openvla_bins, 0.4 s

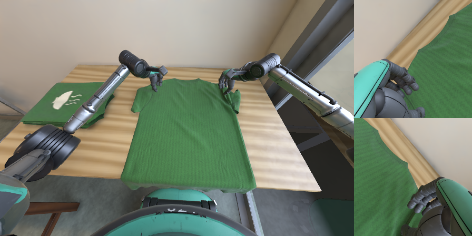R 232 -143 588, -1 53 85, -27 -82 51, 29, tips 15 25 124, 21 69 125, 4 69 125, -13 69 121, -27 72 109. L -99 -160 604, 2 53 85, -29 81 -51, 29, tips 15 -24 124, 21 -68 125, 4 -69 125, -12 -68 122, -28 -71 109. Base. Head 3 46. Camera 1265, -1 -58 -81

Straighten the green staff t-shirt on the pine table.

114 113 146 155 130 140 43 128 132 128 128 123 128 128 123 128 128 123 128 128 122 128 134 113 148 155 132 120 43 128 124 128 128 133 128 128 132 128 128 134 128 128 133 128 128 128 128 128 128
